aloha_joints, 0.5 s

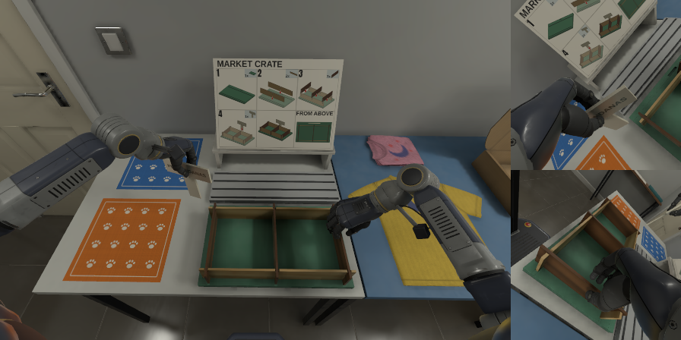R joints 68 46 -79 80 84 -90 -89, 411 -247 95, 0 3 -100, -12 99 3, 20, tips 15 30 125, 21 65 126, 4 64 125, -13 62 121, -28 64 110. L joints 56 72 -88 95 66 -59 19, 538 188 216, -5 -6 -100, -92 38 3, 1, tips 15 -38 124, 24 -54 126, 6 -55 126, -10 -43 56, -22 -42 51. Torso joints 671. Base. Head 0 50. Camera 111 0 728, 64 0 -77, 0 -100 0
[0.973, 1.265, -1.530, 1.658, 1.148, -1.023, 0.335, 0.01, 0.015, -0.038, 0.124, 0.024, -0.054, 0.126, 0.006, -0.055, 0.126, -0.010, -0.043, 0.056, -0.022, -0.042, 0.051, 1.190, 0.808, -1.385, 1.400, 1.462, -1.571, -1.558, 0.21, 0.015, 0.030, 0.125, 0.021, 0.065, 0.126, 0.004, 0.064, 0.125, -0.013, 0.062, 0.121, -0.028, 0.064, 0.110, 0.671, 0.000, 0.000, 0.000, 0.001, 0.869]

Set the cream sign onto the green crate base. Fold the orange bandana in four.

[0.531, 1.306, -1.489, 1.489, 1.006, -1.189, 0.847, 0.00, 0.016, -0.051, 0.120, 0.022, -0.047, 0.123, 0.006, -0.049, 0.123, -0.011, -0.043, 0.056, -0.022, -0.042, 0.051, 1.122, 0.893, -1.250, 1.337, 1.473, -1.479, -1.301, 0.44, 0.015, 0.018, 0.125, 0.021, 0.076, 0.126, 0.004, 0.075, 0.125, -0.013, 0.076, 0.122, -0.027, 0.078, 0.109, 0.670, 0.000, 0.000, 0.000, 0.001, 0.869]
